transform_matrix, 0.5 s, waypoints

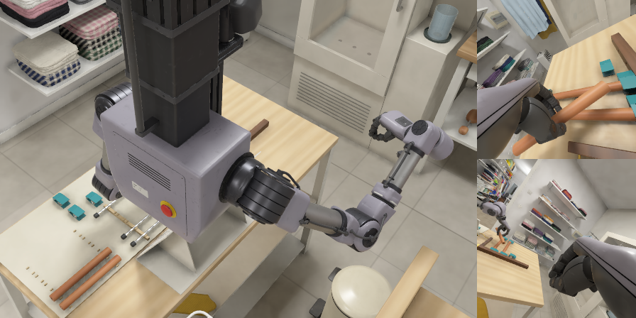R 604 -250 1145, 18 47 -87, 30 81 50, 0, tips 13 40 124, 21 50 125, 5 49 125, -12 41 60, -27 39 55. L 437 384 882, 0 0 -100, -86 -50 0, 18, tips 15 -30 124, 22 -64 125, 5 -63 125, -12 -43 56, -28 -40 51. Base. Camera -595 -575 2231, 57 39 -73, 61 -79 5
right matrix: -0.938 0.299 0.176 0.604 0.347 0.813 0.468 -0.250 -0.003 0.500 -0.866 1.145; gripper: 0.000; thumb: 0.013 0.040 0.124; index: 0.021 0.050 0.125; middle: 0.005 0.049 0.125; ring: -0.012 0.041 0.060; little: -0.027 0.039 0.055
left matrix: 0.505 -0.863 -0.001 0.437 -0.863 -0.505 0.004 0.384 -0.004 -0.001 -1.000 0.882; gripper: 0.018; thumb: 0.015 -0.030 0.124; index: 0.022 -0.064 0.125; middle: 0.005 -0.063 0.125; ring: -0.012 -0.043 0.056; little: -0.028 -0.040 0.051
base: 0.000 0.000 0.000

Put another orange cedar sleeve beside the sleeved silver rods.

right matrix: -0.938 0.300 0.173 0.602 0.346 0.814 0.467 -0.250 -0.001 0.498 -0.867 1.143; thumb: 0.013 0.043 0.123; index: 0.021 0.049 0.124; middle: 0.005 0.048 0.124
left matrix: 0.504 -0.863 0.000 0.434 -0.863 -0.504 0.002 0.384 -0.002 -0.001 -1.000 0.881; gripper: 0.003; thumb: 0.016 -0.046 0.119; index: 0.021 -0.056 0.123; middle: 0.005 -0.055 0.122; little: -0.027 -0.040 0.051
base: 0.005 0.002 -0.011
